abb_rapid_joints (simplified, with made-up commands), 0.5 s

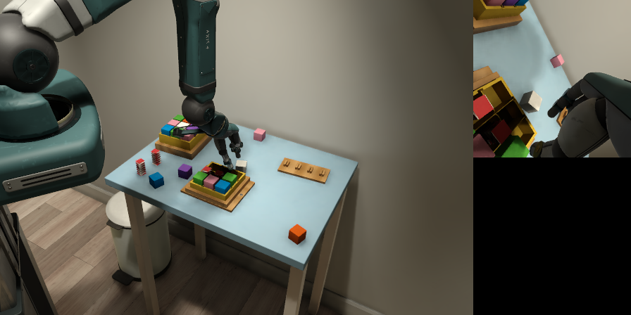R joints -21 61 120 -41 -28, 495 163 92, 19 -23 -96, 74 68 -1, 26, tips 15 19 124, 15 75 126, 6 44 73. Torso joints 816. Base. Camera 103 -634 743, 36 72 -59, 90 -44 2
MoveAbsJ [-20.8,60.9,120.3,-40.6,-27.5], v10, fine, tool0;
g_MoveTo 25.9;
Set_thumb [14.5,18.5,124.4];
Set_index [15.1,75.2,125.9];
Set_middle [6.2,43.6,72.9];
Set_torso [816.3];
Set_base [0.0,0.0,0.0];

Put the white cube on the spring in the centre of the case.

MoveAbsJ [-24.9,65.7,106.4,-30.1,-41.2], v150, fine, tool0;
g_MoveTo 25.0;
Set_thumb [14.6,18.9,124.4];
Set_index [15.1,74.2,125.9];
Set_middle [6.2,43.5,74.5];
